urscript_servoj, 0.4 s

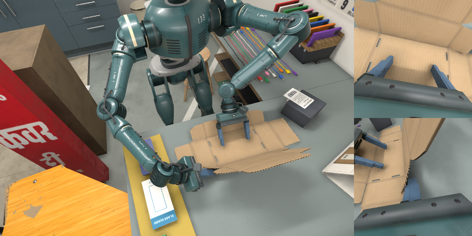R joints 66 32 -70 58 -59 64 -77, 597 -109 27, 7 80 -60, 100 -9 0, 0. L joints 103 17 -129 112 -143 60 -65, 505 51 18, 69 -8 -72, -12 -99 0, 100. Torso joints 318. Base. Camera 801 -260 724, -57 15 -81, 34 94 -7
servoj([1.1453, 0.5547, -1.2226, 1.0098, -1.0343, 1.1150, -1.3395]) # right
rq_move(255) # right
servoj([1.8015, 0.3012, -2.2600, 1.9596, -2.5038, 1.0547, -1.1411]) # left
rq_move(24) # left
set_torso([0.318])
set_base([0.000, 0.000, 0.0000])

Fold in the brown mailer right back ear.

servoj([1.1466, 0.7147, -1.3338, 1.4720, -1.2359, 0.7972, -0.8652]) # right
rq_move(246) # right
servoj([1.7843, 0.2991, -2.2687, 1.9435, -2.4920, 1.0260, -1.1524]) # left
set_torso([0.317])
